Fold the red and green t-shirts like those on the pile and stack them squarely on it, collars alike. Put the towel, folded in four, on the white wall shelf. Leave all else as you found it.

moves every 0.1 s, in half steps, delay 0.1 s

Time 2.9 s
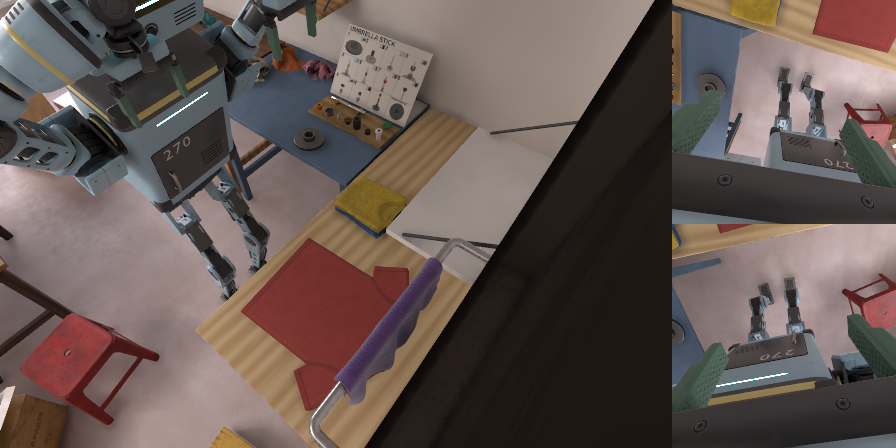C554 R403619413500600500440500420110e347592368 L470612457500600500440500420110e465594525

hold
R503510497501500501500 L503510497501500501500
R509528494503500503500e513526487 L509530494e514524495
R519554487504500507500e529552478 L509546494501500501500e518542493
R526572480507500510500e541570471 L504546499e516548496
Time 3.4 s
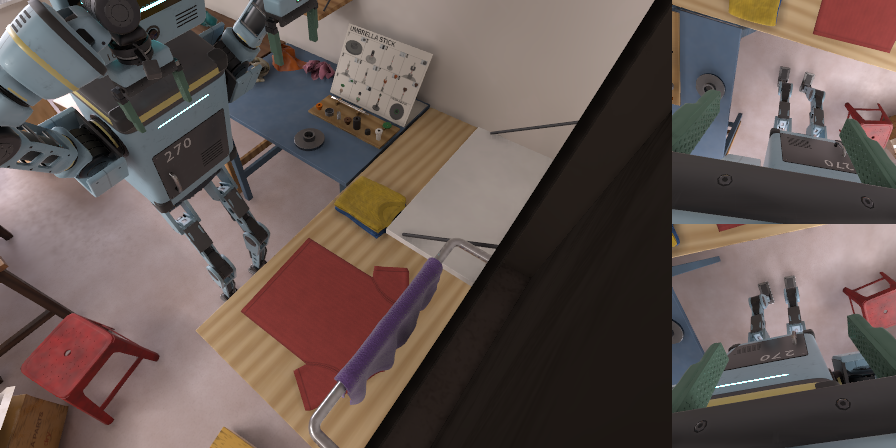C554 R404624412498600502440500420110e348594367 L471617457499600501440500420110e466596525

R523560483507500507500e533560476 L493522504e501534504
R510536490504500504500e517536486 L489504508497500497500e496516507
L490494507e494502506
hold
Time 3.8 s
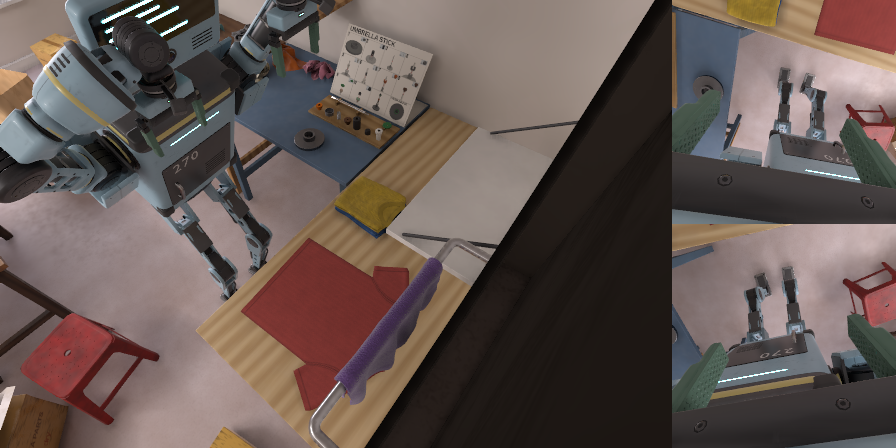C554 R409635409493600506440500420110e355607362 L470621457500600501440500420110e468604524

hold
hold
hold
R519518479496500496460 L514538489497500497460
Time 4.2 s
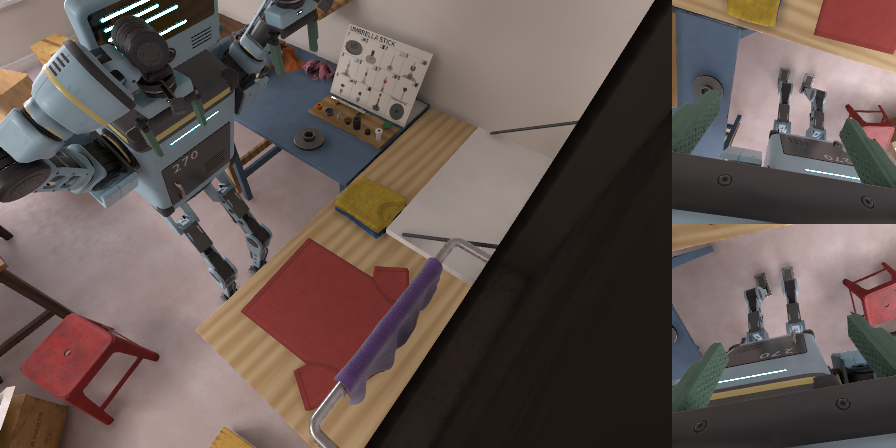C554 R409635409493600506440500420110e354607362 L470621457500600501440500420110e467603525

R536536457492500491460 L529574478493500493460
R544550448492500489460 L537590472494500491460
R542552451492500489460e497522480 L537586472494500491460
R534556458492502489460 L531588475493500490464e535542507
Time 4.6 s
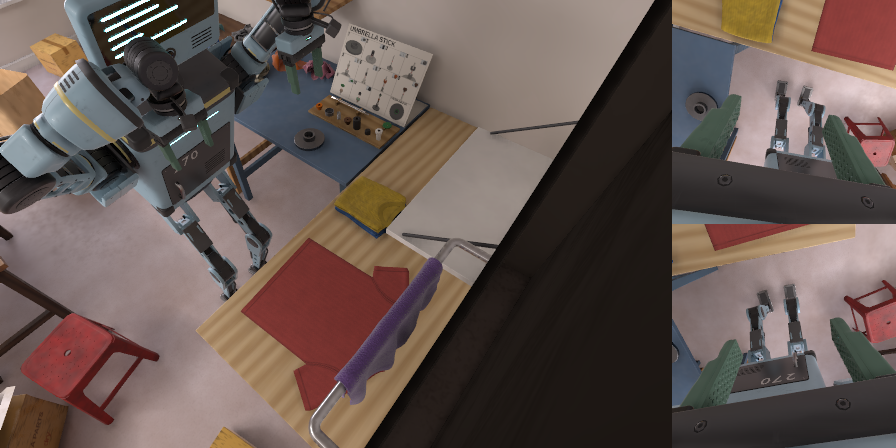C554 R416643400499600501440500420074e356611358 L476636453505600497440501420068e472609526

R529558464490502487473 L524588479492500491500e534542509
R526564472492500489500 L521588482492500491500e527536510
R521568476492500489500 L521592482493500493500
R517572483493500493500 L519590485494498491500e531548503
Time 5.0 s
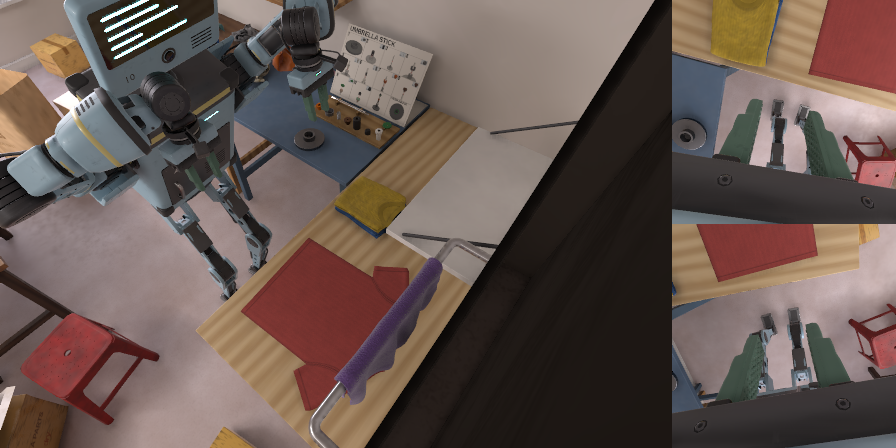C554 R422657393508600494440500420040e355616354 L481655448511599491440500420039e479617528

R511574489 L514590486493498490500
R507580493 L511592486490500490500
R507584496501500501500e512532483 L509592486492500491500
R507592496503500503500e514534483 L507594487493500490500
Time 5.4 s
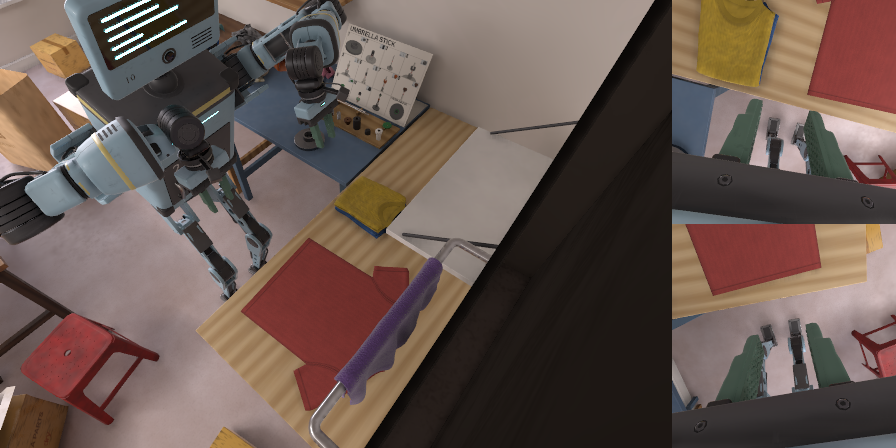C554 R424673391510599492440500420040e356622350 L484675445518597486440500420039e485627529

R506598494503500503500e516540482 L506594486493500490500
R504602496503500503500e517542483 L504594487493500490500
R501598499503500503500e520538489 L500590489493502490500
R500560500e513526493 L497554494
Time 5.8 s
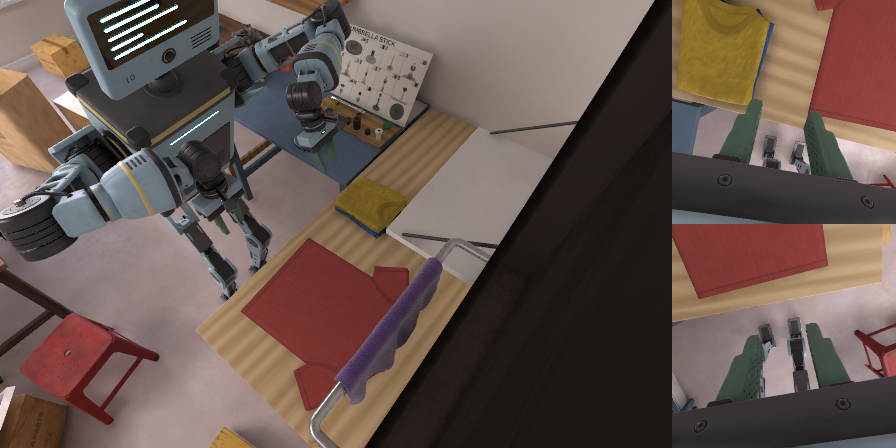C554 R425695390507600494440500420040e360630347 L486696442525595481440500420039e489634528

R500520500 L499518499497500497500
hold
hold
R500502500 L501502501
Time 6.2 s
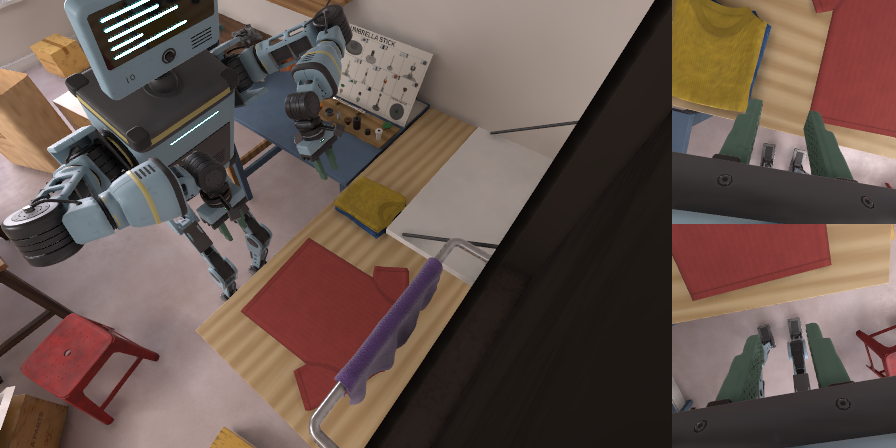C554 R425700390507600494440500420040e361634345 L485700442528594479440500420039e490637527

R500512500e506534489 L501512501501500501500e510530502
R500528500501500501500e514576478 L500528500e521570499
R500544497e519602473 L500546500503500503500e527596496
R500550497500500503500e519606476 L501552499e526600495
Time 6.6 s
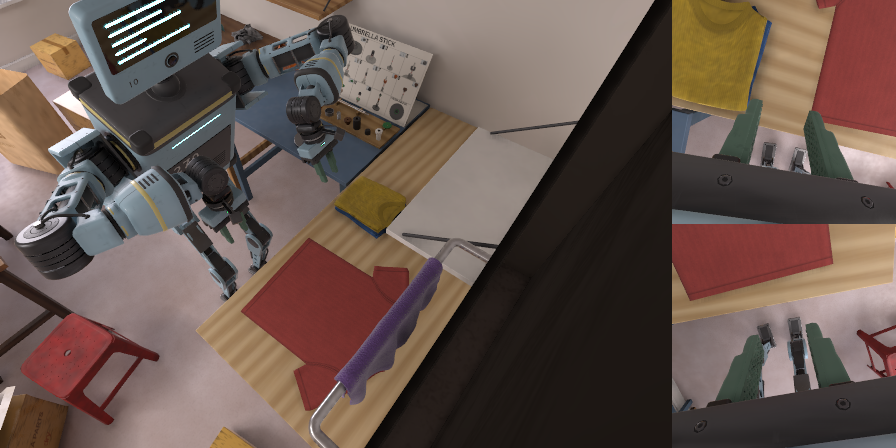C554 R425704390506600495440500420040e363642343 L485705442526594480440500420039e492644527

R500550500e519600482 L500548500e520594495
R499546501e517590486 L499544501e516586496
R500540500e514582489 L500540500e514580495
R500540500e513580490 L500542500e513578493
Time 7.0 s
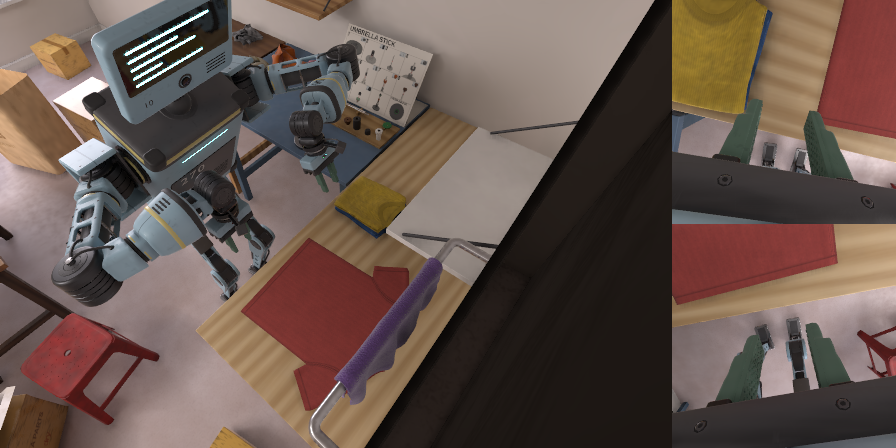C554 R425715390505600495440499420040e367664339 L485716442526595480440500420039e497664526

R500542500e511578492 L500542500e511574494
R500540500499500499500e511574494 L500538500e510568493
R500540500e513572496 L500538500499500499500e507570493
R500534500e511566497 L500534500e507564493
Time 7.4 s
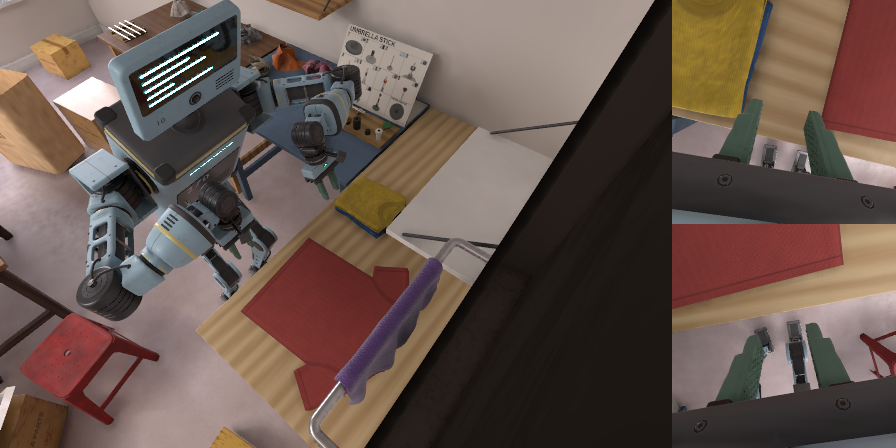C554 R425724390506600495440499420040e369681337 L485724442526594480440500420039e499681524

R501530501e513564499 L500530500e506560492
R500524500e514560500 L500524500e506558489
R500512500499500499500e513548502 Le504546490
Re506524500
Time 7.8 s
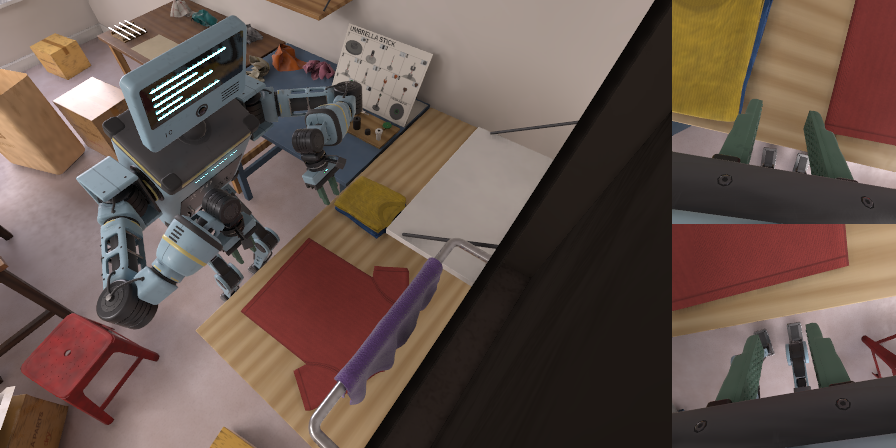C554 R425730390506600495440499420040e372695337 L485730442527594480440500420039e500694523

L500498500499500499500
hold
hold
hold
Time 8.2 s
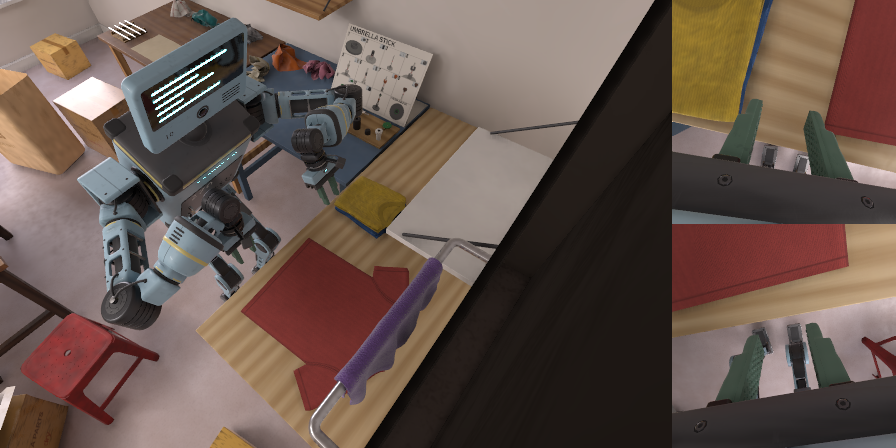C554 R425730390507600494440499420040e373697337 L485730442527594479440500420039e501697522

B506500498
B519501493
B535502488
L507506493 B548502483
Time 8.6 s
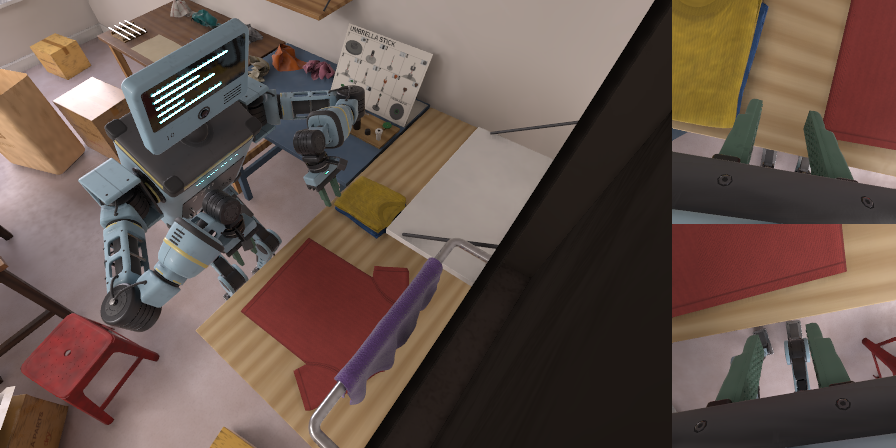C554 R427729387507600494439499421040e375697335 L488729438527594478439500421039e504697519

B555502481
B557501480
B553501481
B544501484
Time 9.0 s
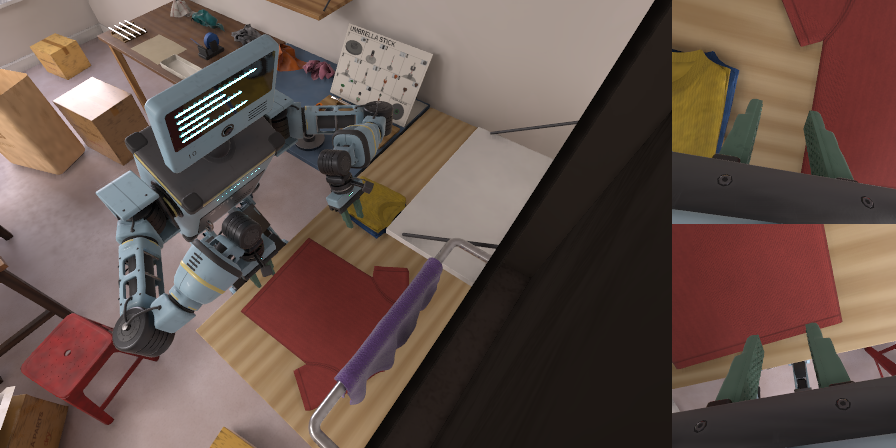C554 R442730369506600494435499424040e385697322 L506730416525594477434500425039e524697498

B531502489
B516501494
hold
hold
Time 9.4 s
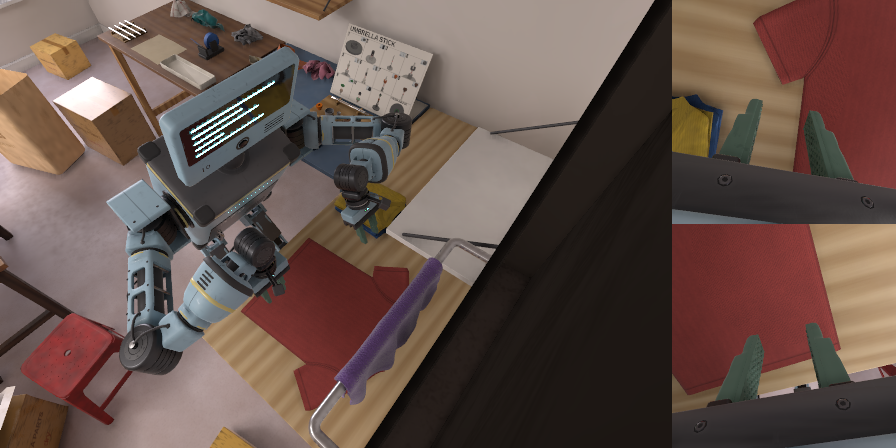C554 R449730360506600494433499426040e392697313 L514731405525594477432500427039e537697484

hold
hold
hold
hold
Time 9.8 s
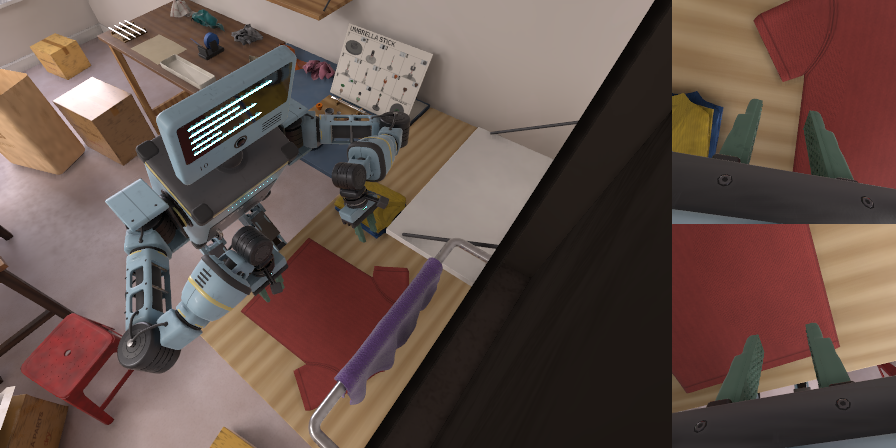C554 R448730361506600493433499426040e391697313 L513730406525594477432500427039e536697484

hold
R515500541501498501490e532470510 L509502497499498499490
R530502582501496501500e565442523 L520504495499496499500
R536506597501496501500e582454535 L527508493497496497500
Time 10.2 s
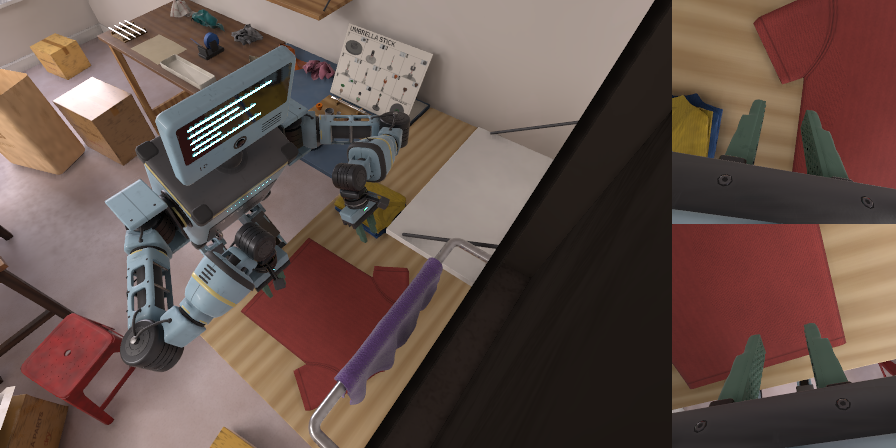C554 R450730366506600494433500425031e394695314 L514730405526594476433500426030e537697484

R533510591503496503500e584480543 L526512492497496497500
R530512585503496503500 L523516489499496496500
R527514582504496501500 L524516488499496496500
R523518578504496501500 L526520489497496497500
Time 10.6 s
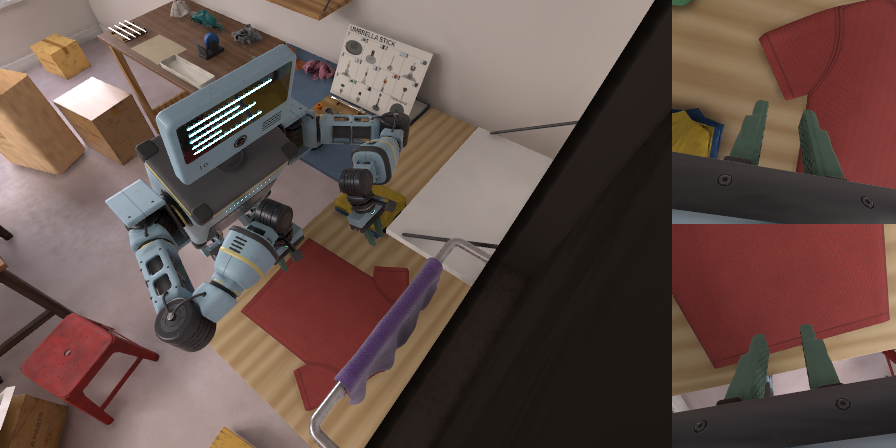C554 R457732386504600495436499423030e412689323 L520733403529593476435500424029e537698485

R522518574503496503500 L526522489497496497500
R519520568503496503500 L527526488497496497500
R518524564504496501500 L526528486497496497500
R512526558504496501500 L526528486497496497500
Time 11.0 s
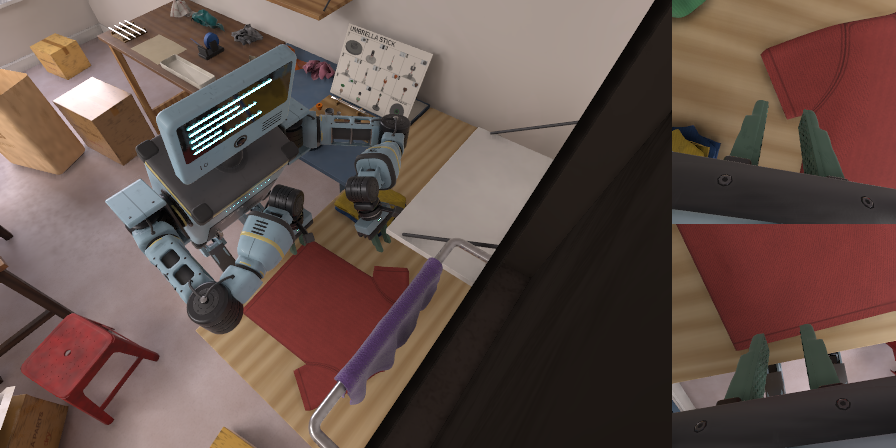C554 R461736402502600498438499422030e425691333 L526738401531592475438500422029e536701485

R511528554503496503500 L526530486497496497500
R509530550 L527532485
R505536545501498501500 L527536485500498497500
R504550541 L528544483
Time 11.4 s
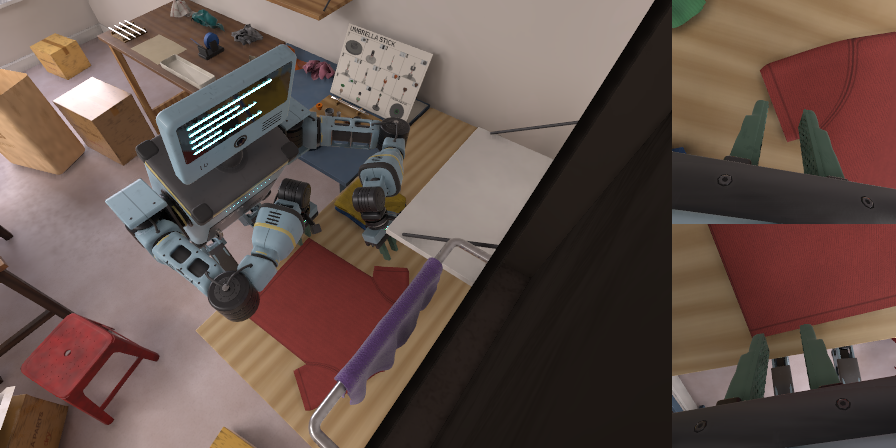C554 R464743413500600499440499420030e433694341 L532745397533591475440500420029e536704485

R502562537 L530554482
R501574533 L530562482
R498576527 L527560482
R497548517 L517538489
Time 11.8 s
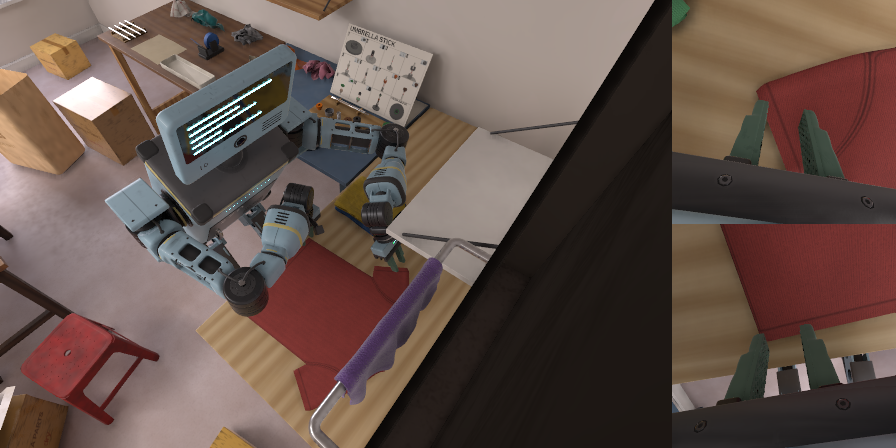C554 R464757421499600500440499420030e438701347 L538757393534591475440500420029e535709483

R499516504 L506514497
hold
hold
hold
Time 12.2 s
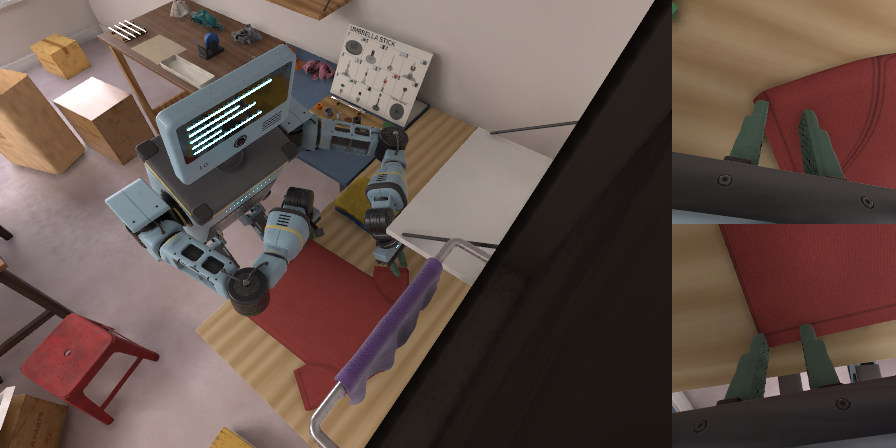C554 R463761422500600500440500420030e438705349 L539760392534591475440500420029e535711482

hold
R500502500 L500502500
R500506500 L500506500
R500510500 L500510500
R500512500 L500512500
R500512500 L500512500
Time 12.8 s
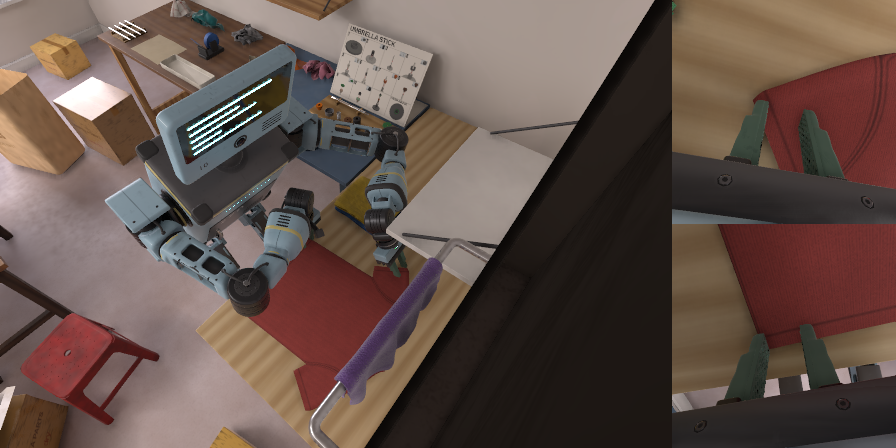C554 R464762422500600500440500420030e438706349 L539762392534591475440500420029e535712482

R500512500 L500512500
R500512500 L500512500
R500512500 L500512500
R500510500 L500510500
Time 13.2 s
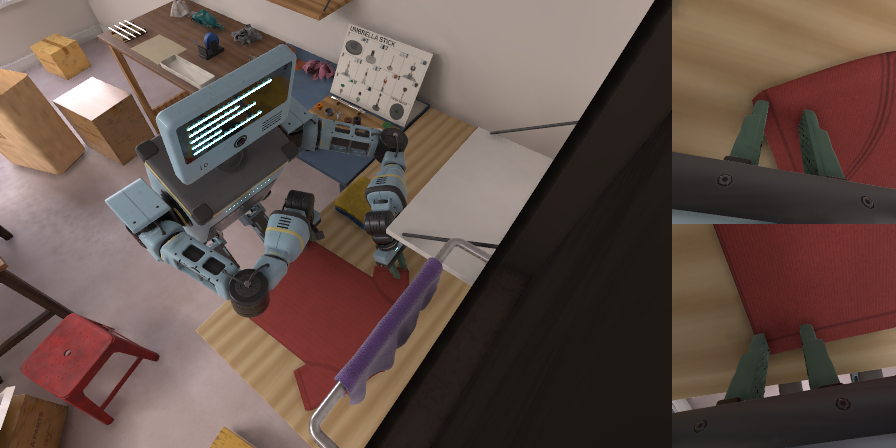C554 R463765422500600500440500420030e438707349 L539764392534591475440500420029e535713482

R500510500 L500510500
R500508500 L500508500
R500498500 L500500500
hold
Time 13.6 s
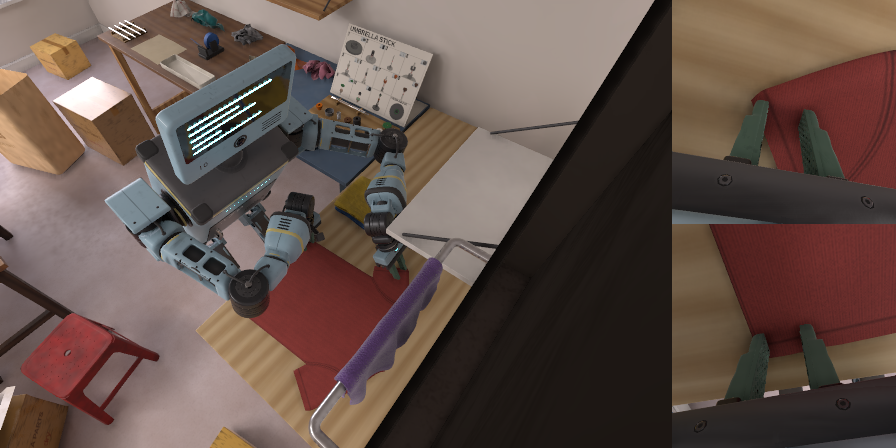C554 R463767422500600500440500420030e438708349 L539765392534590475440500420029e535714482

hold
hold
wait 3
R499502501 L500502500
R500506500 L500504500
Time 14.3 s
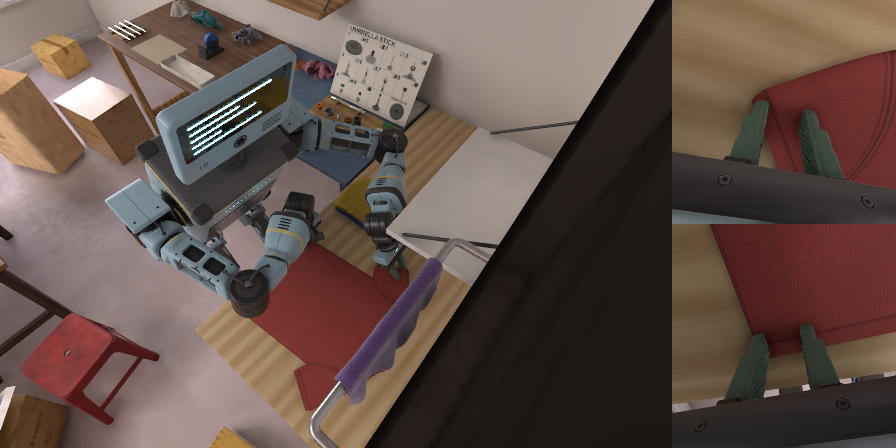C554 R463766422500600500440500420030e438708349 L539765392534591475440500420029e535713482

R500506500
R500506500 L501506499
R500506500
R500506500500500500490 L500506500500500500490
R499506499500500500490 L499506499500500500490
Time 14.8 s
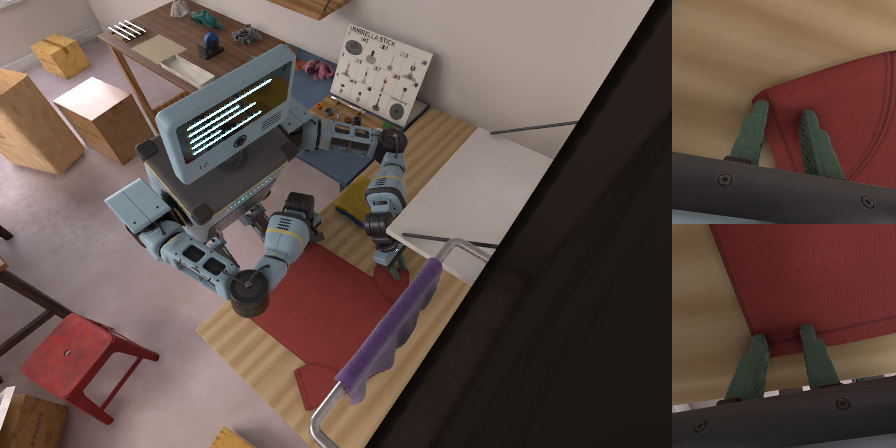C554 R463767422500600500440500420030e438708349 L539765392534591475440500420029e535714482

R497506497500500500492 L500506497500500500492
R497506494 L499506496
R497506494500500500495 L497508494501500501495
R496506493 L497508494
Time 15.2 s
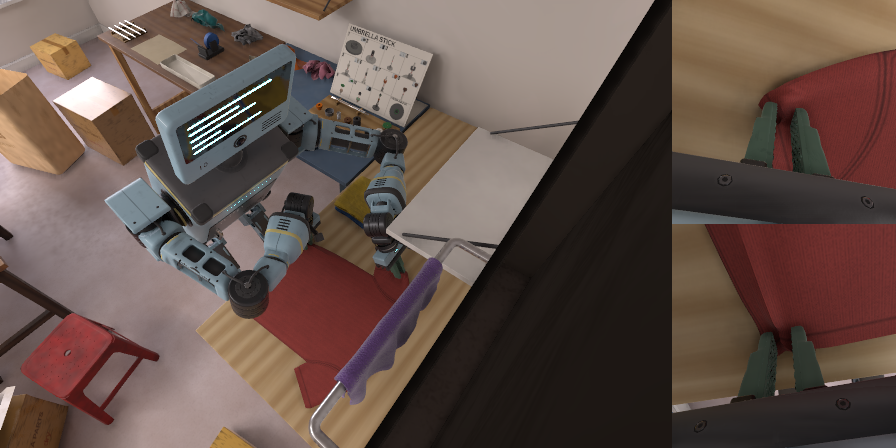C554 R463767422500600500440500420011e438708349 L539765392534590474440500420010e535714482

R496506493500500500496 L496506496500500500497
R496506493 L494506494
R496506493 L496508493501500501495
R496506493 L497508494
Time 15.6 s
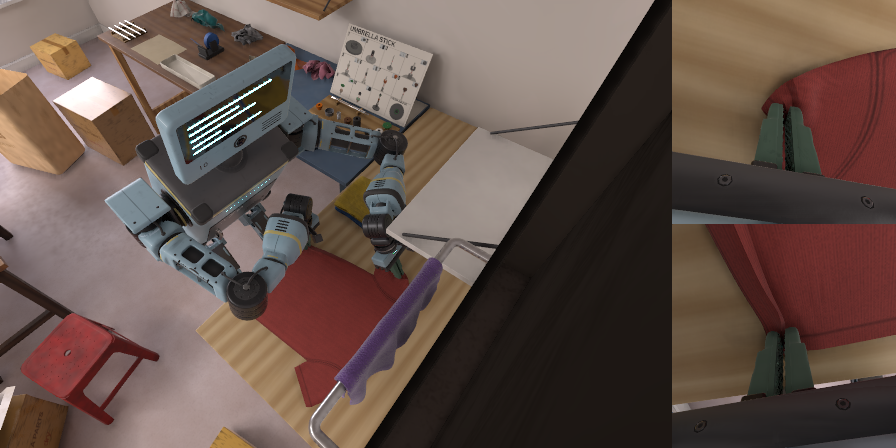C554 R462767421500600500440500420005e437708348 L538765391535590475440500420002e534714481

R496506493 L496506496
hold
L497508497
hold
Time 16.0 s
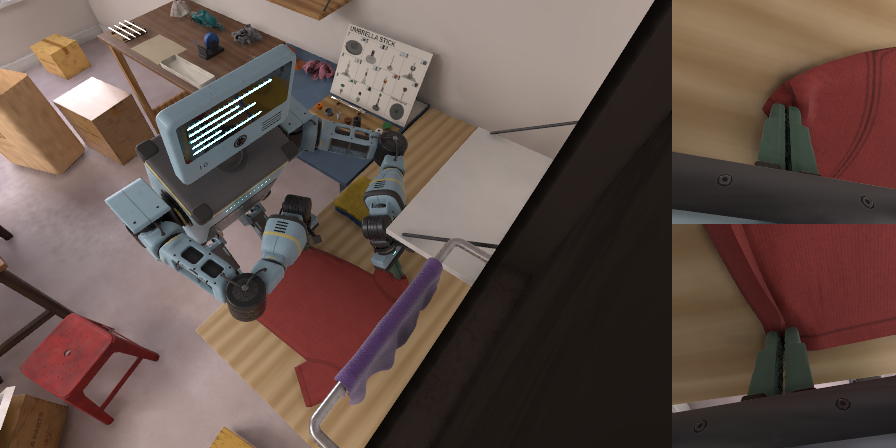C554 R462767420500600500440501420005e436708347 L538765390534591475440501420001e534714480

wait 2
R499498496500500500500 L497488497
R499492496503500500500 L496470493501502499500
R497488494506500497495 L493458487504502496500
R494486494506500494500 L487456484507500496500
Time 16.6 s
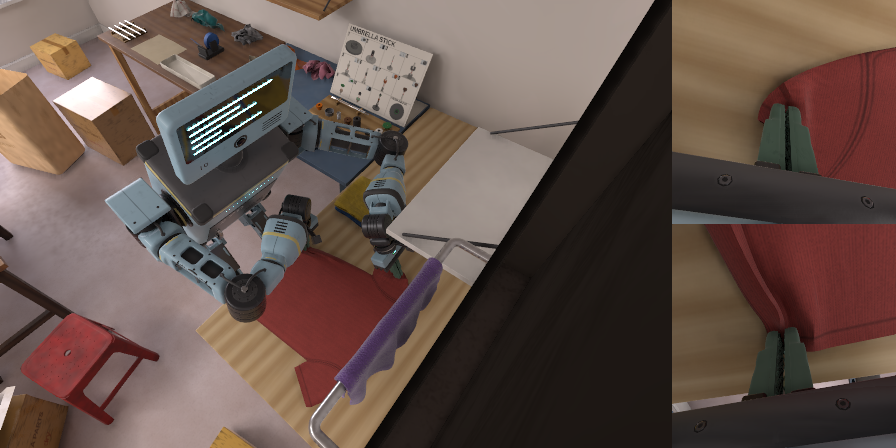C554 R462766420500600501440501420004e436708346 L538762389534591475440501420001e535713479

R496486493504500496500 L485456479507500496500
R494486491504500496500 L480460474504500496500
R493486490504500496500 L478464469504500496500
R492488489506500497500 L475466466506500497500
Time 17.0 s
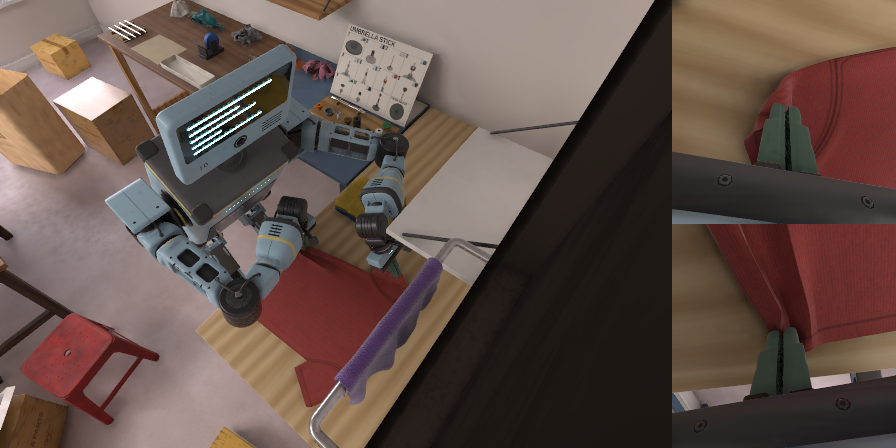C554 R461763418503600505440506420002e433707342 L535754386537591479440506420001e534708471

R490488487506500497500 L471468461507500496500
R490488487507500496500 L471474459506500494500
R490490484506500494500 L468478456504500496500
R489494486504500496500 L468482456504500496500
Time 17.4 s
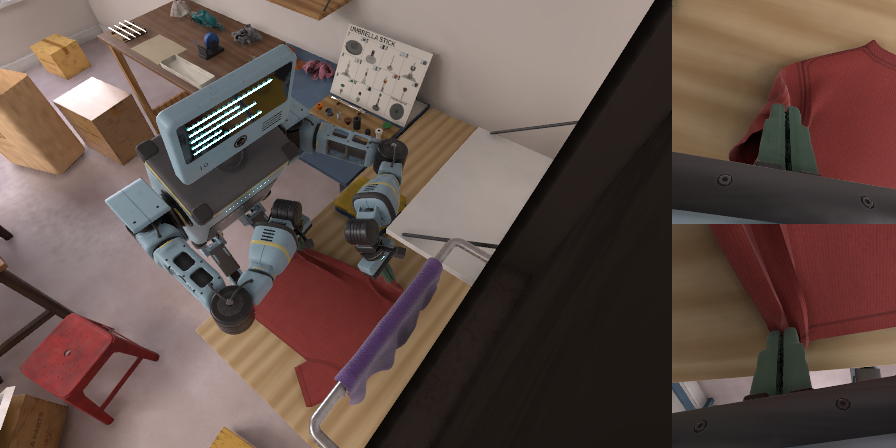C554 R458760416507599509441511420002e429707337 L528747377540590483440512421001e532705459

R492496491 L479488473
hold
L501500501
hold
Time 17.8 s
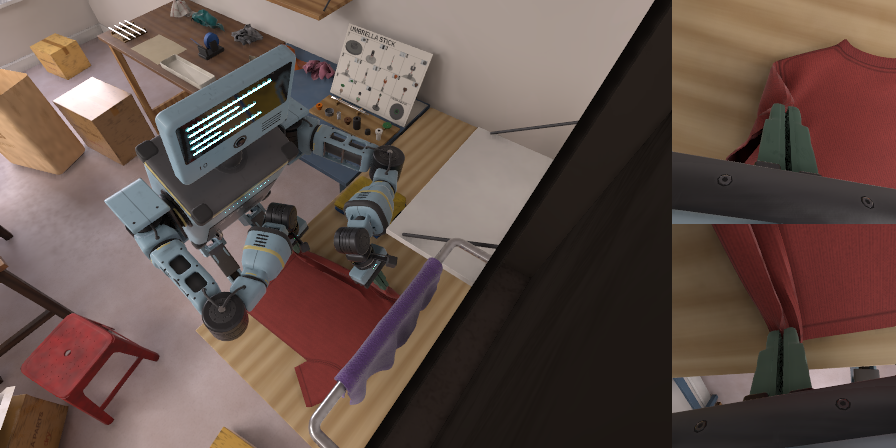C554 R457759413508599511441514421002e426707334 L524744371542590485440515421001e529703451

hold
hold
hold
hold
L499500496
